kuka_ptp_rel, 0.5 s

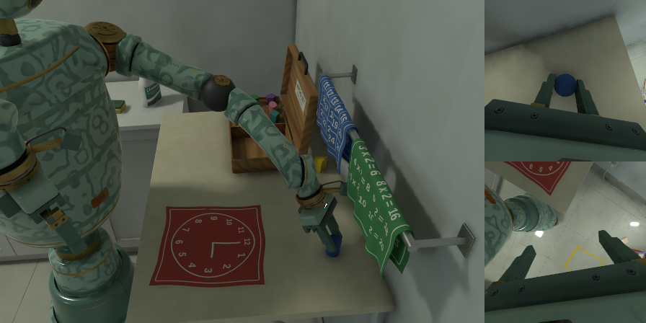R joints 120 68 -90 134 150 -110 33, 320 -236 351, 6 17 -98, 94 -34 0, 110. L joints 75 14 -96 42 81 -50 47, 690 176 41, 49 -5 -87, -8 -100 1, 35. Torso joints 400. Base. Camera 778 -525 805, -34 72 -60, 92 40 -4

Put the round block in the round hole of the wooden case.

R: PTP_REL {A1 0.23, A2 -0.01, A3 0.06, A4 0.04, A5 0.27, A6 -0.13, A7 0.15}
L: PTP_REL {A1 4.81, A2 8.57, A3 -4.36, A4 17.24, A5 -2.23, A6 -3.74, A7 11.79}
L: GRIP(29.1)
SET_torso({t1 -0.9})
